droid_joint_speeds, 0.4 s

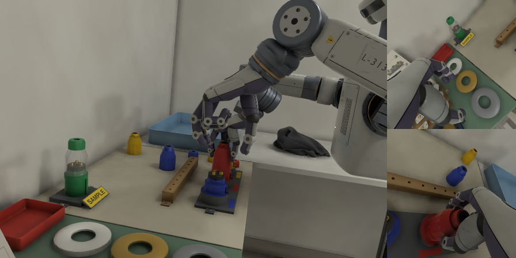R joints 93 17 -96 120 61 -107 128, 451 -23 887, 1 1 -100, 89 -46 0, 49, tips 11 14 124, 25 77 125, 6 80 126, -10 43 57, -22 42 51. L joints 111 95 -84 124 94 -77 15, 417 386 1032, 0 0 -100, -96 26 0, 60, tips 15 -10 124, 24 -84 125, 6 -84 125, -10 -40 66, -22 -39 59. Torso joints 599. Camera 374 938 1171, 17 -96 -21, -98 -20 9

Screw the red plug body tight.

[0.14, -0.11, -0.11, -0.12, 0.28, -0.02, 0.38, 0.64, -0.004, -0.051, 0.016, 0.002, 0.027, 0.007, 0.001, 0.026, 0.010, 0.000, 0.000, 0.000, 0.000, 0.000, 0.000, -0.12, -0.01, 0.14, 0.00, 0.01, -0.01, 0.01, 0.38, 0.000, 0.000, 0.000, 0.000, 0.000, 0.000, 0.000, 0.000, 0.000, 0.000, 0.000, 0.000, 0.000, 0.000, 0.000, -0.007]
